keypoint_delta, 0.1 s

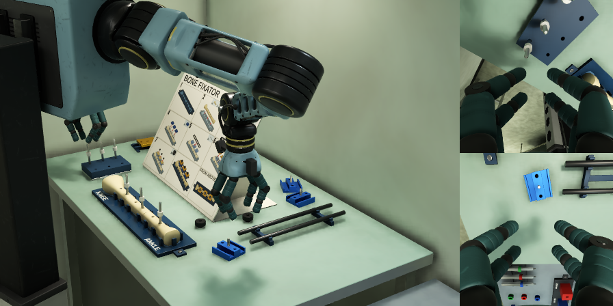R 19 654 1324, 0 100 0, 85 0 52, 43, tips 19 -29 131, 19 30 132, -19 29 131, -19 -29 131. L -402 674 1807, -7 98 -18, 93 0 -36, 24, tips 18 20 131, 19 -20 131, -19 -20 131, -19 20 131. Base. Camera 795, 0 37 93, 100 0 0

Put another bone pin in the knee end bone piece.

R500500500i500500500m500500500r500500500 L491510518486499495499499501t500500500i500500500m500500500r500500500 B500500500
